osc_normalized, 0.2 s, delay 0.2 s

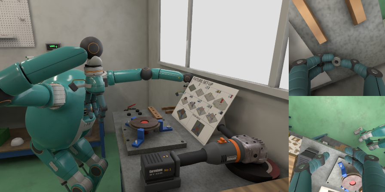R 405 -368 220, 0 0 -100, -82 57 0, 37, tips 0 -28 145, 12 27 146, -12 27 146. L 688 372 11, 0 -1 -100, 4 100 -1, 13, tips 0 16 128, 12 -14 131, -12 -13 130. Base. Camera 730 -902 455, -26 93 -26, 96 27 -1

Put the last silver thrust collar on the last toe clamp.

[0.000, 0.000, 0.000, 0.000, 0.000, 0.000, 0.41, 0.000, 0.000, 0.000, 0.000, 0.000, 0.000, 0.000, 0.000, 0.000, -0.120, -0.039, 0.179, 0.002, -0.001, -0.092, 1.00, 0.000, 0.000, 0.000, 0.000, 0.000, 0.000, 0.000, 0.000, 0.000, 0.000, 0.000, 0.000]
